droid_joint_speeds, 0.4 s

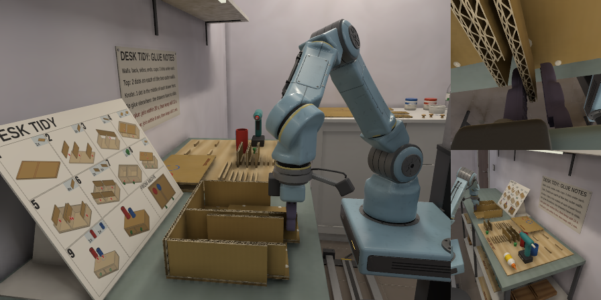R joints -28 33 39 96 -43 70 54, 366 418 910, 1 0 -100, 3 -100 0, 15. Torso joints 404. Base. Camera 381 976 1205, 18 -95 -26, -98 -18 -3

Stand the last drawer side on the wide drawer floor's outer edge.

[0.00, -0.01, 0.00, -0.02, 0.00, 0.03, -0.02, 0.79, 0.000, 0.000, 0.000, 0.000]
